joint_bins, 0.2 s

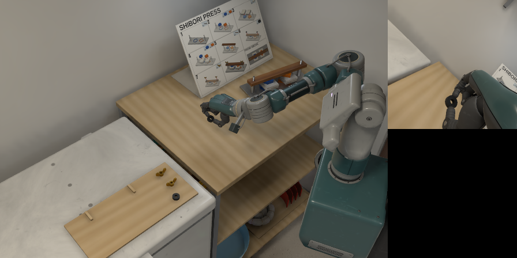R joints 87 86 -101 135 17 -64 83, 495 -313 108, 39 -14 -91, 89 -20 41, 10, tips 17 29 106, 18 63 108, 6 45 63, -10 43 56, -22 41 51. Torso joints 657. Base. Camera 116 753 1179, 27 -66 -70, -92 -38 0

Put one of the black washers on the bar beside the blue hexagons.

126 149 135 117 134 139 127 20 128 127 128 128 129 129 128 128 129 128 127 130 129 128 130 128 128 128 128
